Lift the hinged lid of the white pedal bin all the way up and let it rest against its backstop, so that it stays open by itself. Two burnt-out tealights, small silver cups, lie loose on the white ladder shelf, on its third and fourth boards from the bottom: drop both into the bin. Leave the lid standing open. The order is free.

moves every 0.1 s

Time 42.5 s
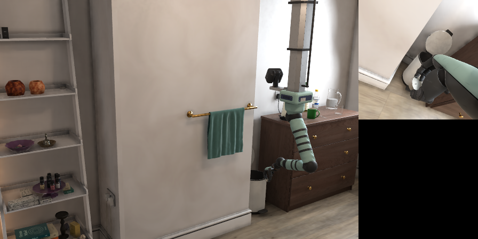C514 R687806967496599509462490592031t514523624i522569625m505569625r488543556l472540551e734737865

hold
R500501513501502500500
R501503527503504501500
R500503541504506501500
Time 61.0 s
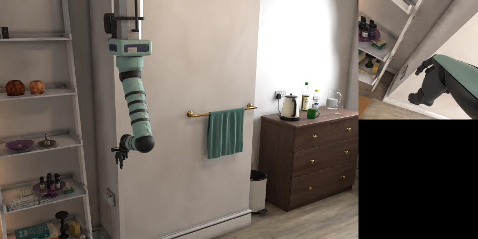C514 R411708797496599509462490592034t515513624i523579626m505543574r489540566l473537560e459640695

R500491500e500488501
R500494500e500494500
hold
hold
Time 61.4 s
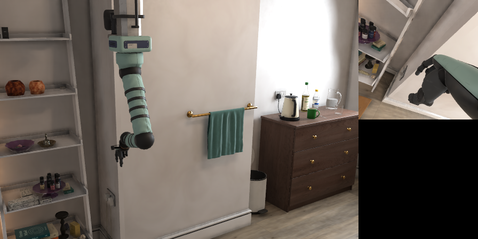C514 R411706797496599509462490592034t515513624i523579626m505543574r489540566l473537560e459637695

hold
hold
R492491503502496499500t500502500i500498500
R483481507504491498500t500506499i499494499m500500499r500501499l500500499
R475471511506488498500t500502500i500499500m500501500r500501500
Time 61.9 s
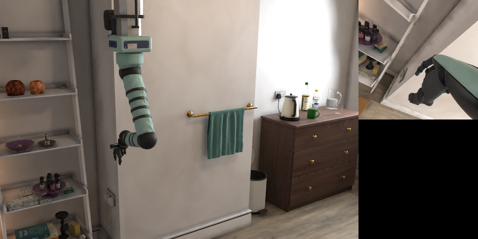C514 R409703798497599511458488590032t515514624i523578626m505543574r489540566l473537560e463637698

R469464512508486499500m500500501
R467461513509487499500m500500501r500500501
R466461511509488500500l500500501
R467461511508490501500
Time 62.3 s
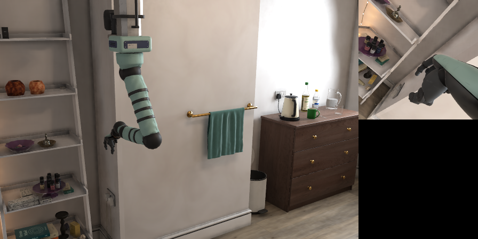C514 R393685804495597524439478576031t515515624i523578626m505544575r489540566l473537559e468641710

R466461509507491502500
R466460510507492503500
R466460508507494504500
R467460508507495505500
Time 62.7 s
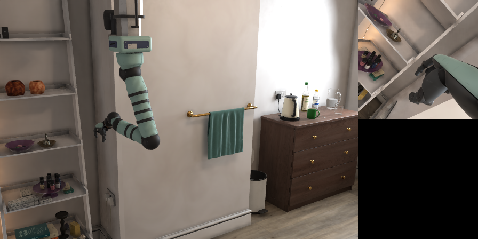C514 R378667809487593534432467566031t515515624i523578626m505544575r489540566l473537560e465646723

R467460507506496506500
R468459506505497507500
R468459506505497507500
R468460506504497508500
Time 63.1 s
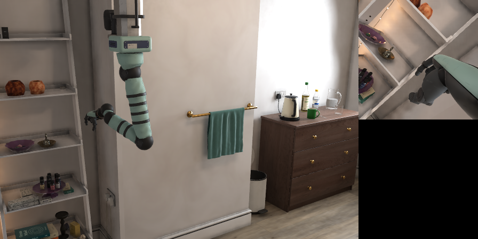C514 R363649812476588540433455559031t515515624i523578626m505544575r489540566l473537560e454651735

R468459506503498508500
R469459506503499508500
R468459506503499509500
R469459507502499509500
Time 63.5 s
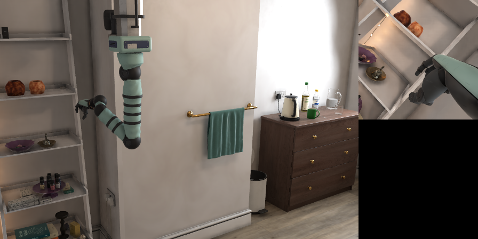C514 R349631815464582544438444555031t515515624i523578626m505544575r489540566l473537560e435653744

R469459508501499509500
R469459509501500508500
R469459510501501507500
R469459513501501506500
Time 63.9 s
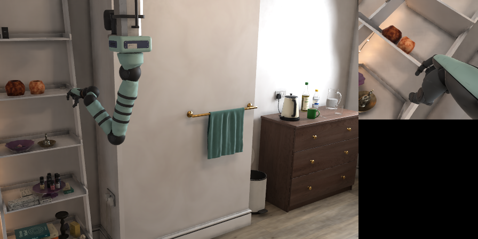C514 R334612819454576545445435554031t515515624i523578626m505544575r489540566l473537560e411648753

R470460516501502505500
R470461519502503503500
R469463522502503501500
R470466527503504497500
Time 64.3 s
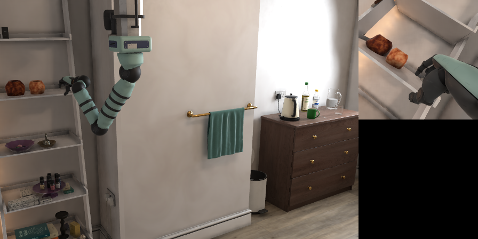C514 R322597826451573548450432554031t515515624i523578626m505544575r489540566l473537560e388636761

R471468531504505493500
R473475532504505489500
R477482534504505485500
R482489532505505483500
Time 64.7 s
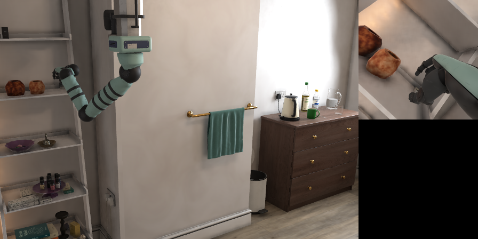C514 R309584842468577555444437554031t515515624i523578626m505544575r489540566l473537560e370618770

R487494530505505483500
R491499527504504483500
R493501526503503483500
R496502524503503483500
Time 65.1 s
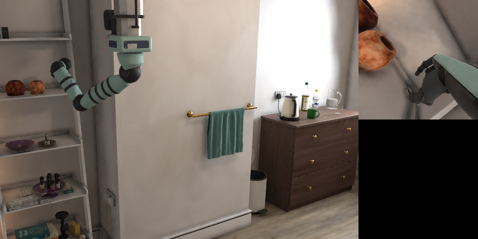C514 R305582854492578561432451554031t515515624i523578626m505544575r489540566l473537560e362605775

R498502523503503482500
R500503522503502482500
R501503522502501483500
R503504522501501483500
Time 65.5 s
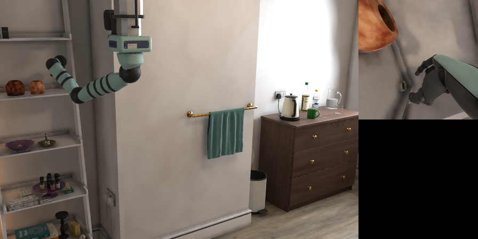C514 R306584865515575564423469555031t515515624i523578626m505544575r489540566l473537560e359595780

R505503521501501483500
R505503516501500486500
R504502511501500490500
R503501506500500494500
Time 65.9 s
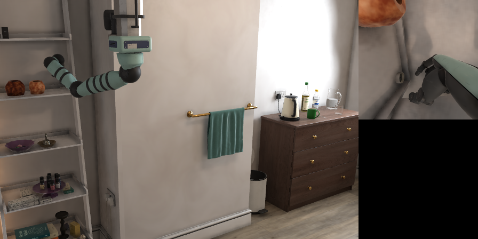C514 R309585872532569565418485555031t515515624i523578626m505544575r489540566l473537560e357588783

R501500502500500498500
hold
hold
hold
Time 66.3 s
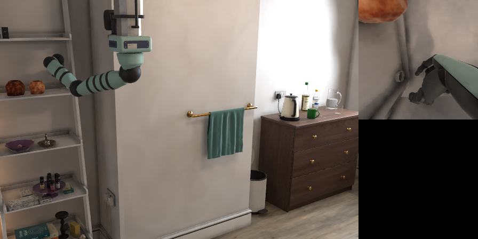C514 R309585873533568565418487555031t515515624i523578626m505544575r489540566l473537560e357587784

hold
R496504507499497501500
R492509514498493502500
R491514517497491501500
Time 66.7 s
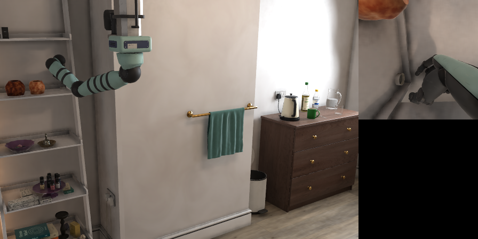C514 R306587877528570566415487550031t515515624i523578626m505544575r489540566l473537560e359588786

R491519517496490501500
R494521512496492501500
R498522506497496500500
R499520502499498500500
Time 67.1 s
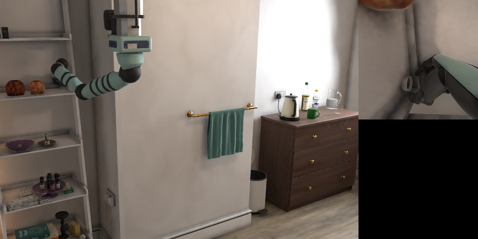C514 R304597881522573564410489543031t515515624i523578626m505544575r489540566l473537560e363593790

R500518501
R500511500
hold
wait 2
Rt500504500i499496500
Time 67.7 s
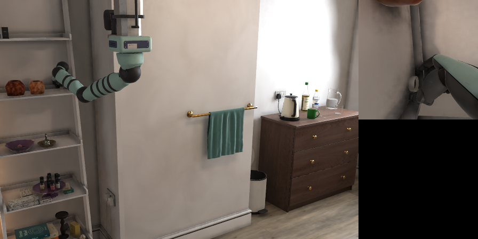C514 R304600881521573564410489543031t515515624i523578626m505544575r489540566l473537560e365597790

Rt500507500i499493500
Rt500510500i499490500
Rt501502500i500497500m500500499
Rt501506499i500493499m500500498r500500498l500500498
